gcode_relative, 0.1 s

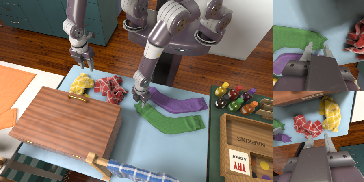R 343 -358 1023, 0 0 -100, -1 -100 0, 39. L 373 -69 849, 1 0 -100, -49 -87 0, 41. Base. Camera 816 18 1657, -53 -13 -84, -26 96 1

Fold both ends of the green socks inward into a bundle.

T2 G91 G1 X1.2 Y4.3 Z-3.0 A0.0 B0.0 C0.5 S40.7
